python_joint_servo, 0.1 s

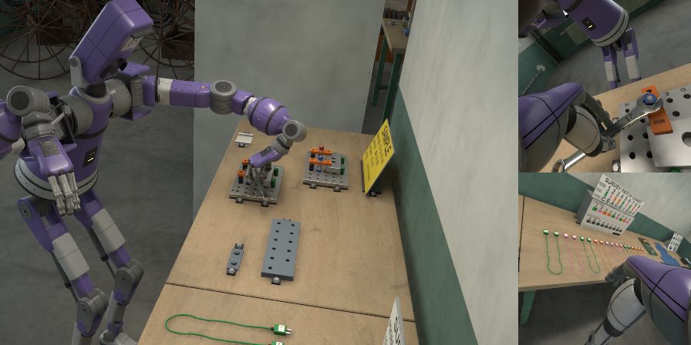R joints 137 93 -70 124 -97 101 -132, 376 -406 318, 0 0 -100, 92 -38 0, 96, tips 15 -12 123, 21 106 124, 4 106 125, -13 107 122. L joints 117 34 -107 44 131 -105 -129, 530 278 85, -3 1 -100, 75 66 -2, 13, tips 15 -31 125, 23 -60 125, 6 -59 125, -11 -43 55. Torso joints 427. Base. Camera 1193 -1091 954, -38 79 -48, 88 47 7
right.servo_j([2.389, 1.620, -1.215, 2.162, -1.701, 1.768, -2.300])
right.gripper.move(0.096)
right.move_thumb(0.015, -0.012, 0.123)
right.move_index(0.021, 0.106, 0.124)
right.move_middle(0.004, 0.106, 0.125)
right.move_ring(-0.013, 0.107, 0.122)
left.servo_j([2.043, 0.599, -1.862, 0.760, 2.278, -1.841, -2.252])
left.gripper.move(0.013)
left.move_thumb(0.015, -0.031, 0.125)
left.move_index(0.023, -0.060, 0.125)
left.move_middle(0.006, -0.059, 0.125)
left.move_ring(-0.011, -0.043, 0.055)
torso.move(0.427)
base.move(0.000, 0.000, 0.000)

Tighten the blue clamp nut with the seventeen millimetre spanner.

right.servo_j([2.389, 1.622, -1.215, 2.162, -1.701, 1.767, -2.302])
left.servo_j([2.041, 0.597, -1.861, 0.755, 2.283, -1.842, -2.235])
left.gripper.move(0.000)
left.move_thumb(0.015, -0.051, 0.119)
left.move_index(0.023, -0.052, 0.122)
left.move_middle(0.006, -0.055, 0.123)
